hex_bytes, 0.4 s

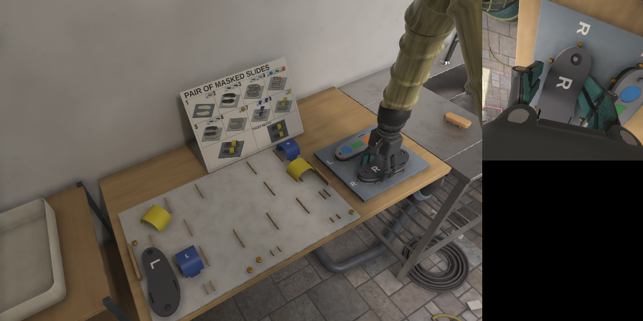R 398 801 724, 2 100 -2, -48 3 87, 75. Base. Camera 853, -5 71 70, 100 7 0

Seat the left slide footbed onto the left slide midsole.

9717E26547E97F981D547800800800
